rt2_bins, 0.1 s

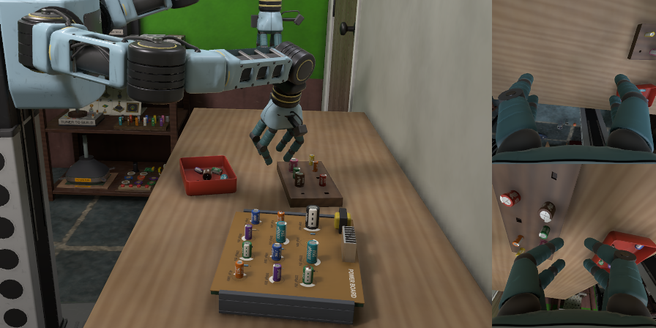R 520 -167 91, -9 31 -95, -94 -34 -3, 28, tips 19 -22 131, 19 22 131, -19 22 131, -19 -22 131. L 543 177 232, 0 0 -100, 0 -100 0, 112, tips 19 66 131, 19 -66 131, -19 -66 131, -19 66 131. Base. Camera 359 -1288 480, 8 93 -35, 100 -8 2

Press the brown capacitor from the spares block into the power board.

0 136 126 125 133 132 133 191 128 128 128 128 128 128 128 128 128 128 128 128 128 128 128 128 128 128 0 128 128 128 128 128 128 128 128 128 128 128 128 128 128 128
